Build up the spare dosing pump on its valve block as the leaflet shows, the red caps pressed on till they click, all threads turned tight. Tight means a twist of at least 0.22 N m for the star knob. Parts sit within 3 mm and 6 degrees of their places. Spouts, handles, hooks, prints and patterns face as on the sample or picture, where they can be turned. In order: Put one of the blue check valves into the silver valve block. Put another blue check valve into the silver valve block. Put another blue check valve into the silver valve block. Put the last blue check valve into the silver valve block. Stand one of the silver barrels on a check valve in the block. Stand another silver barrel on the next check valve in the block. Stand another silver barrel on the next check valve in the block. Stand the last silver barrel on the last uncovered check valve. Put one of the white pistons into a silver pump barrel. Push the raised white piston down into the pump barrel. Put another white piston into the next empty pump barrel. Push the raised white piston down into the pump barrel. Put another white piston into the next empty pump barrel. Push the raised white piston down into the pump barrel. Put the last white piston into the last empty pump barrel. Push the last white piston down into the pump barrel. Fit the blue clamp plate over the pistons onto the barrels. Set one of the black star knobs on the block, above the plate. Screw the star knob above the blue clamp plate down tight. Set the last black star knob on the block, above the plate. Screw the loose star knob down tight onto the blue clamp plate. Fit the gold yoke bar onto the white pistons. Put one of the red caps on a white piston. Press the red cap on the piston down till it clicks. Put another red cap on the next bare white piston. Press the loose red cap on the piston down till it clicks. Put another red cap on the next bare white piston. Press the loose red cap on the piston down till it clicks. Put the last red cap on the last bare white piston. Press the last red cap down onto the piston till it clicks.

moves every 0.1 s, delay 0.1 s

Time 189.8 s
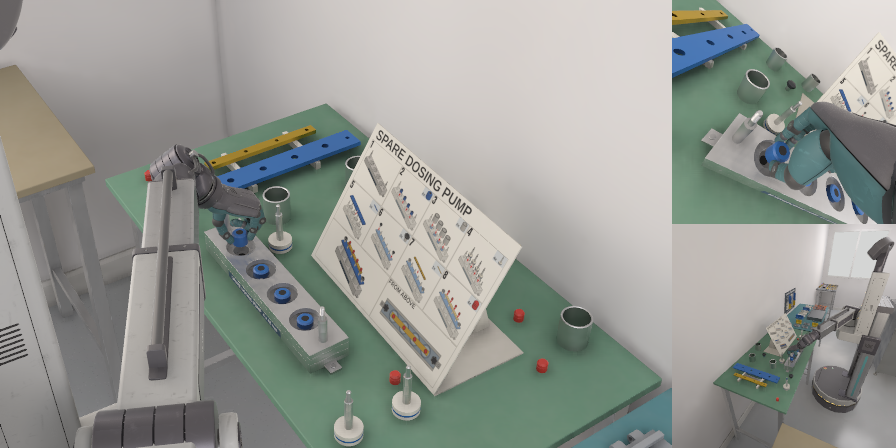C539 R456785599501600500589499546022t515526622i524564623m506563623r492529564l483531556e436732558

R502504500501500500500m500495498
R502507499
R501508499501500500500t501515495i499491498m500493497
R501507500t502518495i499490498m500492497
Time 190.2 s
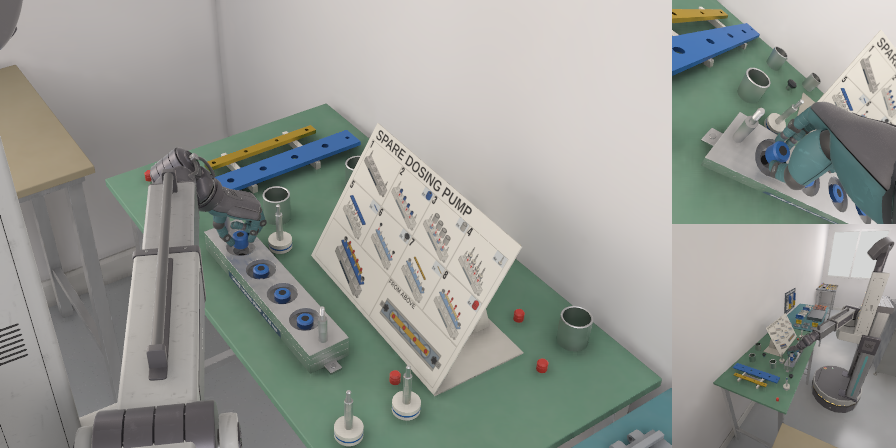C539 R456788599501600501589499546023t515526622i523565623m506563623r492529564l483531556e436734558

R501507500t502519494i499489498m500491497
R501506500i498489497
R501506500
R502505499t501517495i498490497m500492497
